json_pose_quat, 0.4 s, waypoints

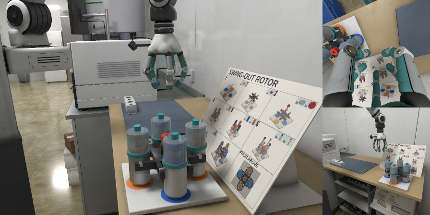R 362 -409 236, 0 -1 -100, 100 -7 1, 54, tips 0 -36 146, 33 -11 146, 20 28 146, -20 28 147, -33 -11 147. Base. Camera -87 -1059 376, 53 80 -27, 83 -56 -3
{"arm": {"position": [0.362, -0.409, 0.236], "rotation": [0.006, 0.730, 0.684, -0.003], "gripper": 0.054, "thumb": [0.000, -0.036, 0.146], "index": [0.033, -0.011, 0.146], "middle": [0.020, 0.028, 0.146], "ring": [-0.020, 0.028, 0.147], "little": [-0.033, -0.011, 0.147]}, "base": [0.000, 0.000, 0.000]}

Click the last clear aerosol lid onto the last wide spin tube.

{"arm": {"position": [0.428, -0.338, 0.241], "rotation": [0.005, 0.730, 0.684, 0.001], "gripper": 0.080, "thumb": [0.000, -0.048, 0.146], "index": [0.046, -0.014, 0.146], "middle": [0.029, 0.039, 0.146], "ring": [-0.029, 0.039, 0.147], "little": [-0.046, -0.014, 0.147]}}
